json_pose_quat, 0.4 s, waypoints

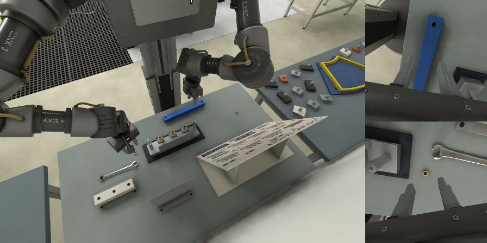R 323 -276 78, 0 0 -100, 46 -89 0, 42. L 180 77 79, 0 0 -100, 99 11 0, 42. Base. Camera 675 -163 741, -50 19 -85, 37 93 -1
{"right": {"position": [0.323, -0.276, 0.078], "rotation": [0.002, 0.972, 0.236, 0.001], "gripper": 0.042}, "left": {"position": [0.180, 0.077, 0.079], "rotation": [0.000, -0.668, -0.744, -0.002], "gripper": 0.042}, "base": [0.000, 0.000, 0.000]}

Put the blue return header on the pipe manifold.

{"left": {"position": [0.187, 0.031, 0.032]}}
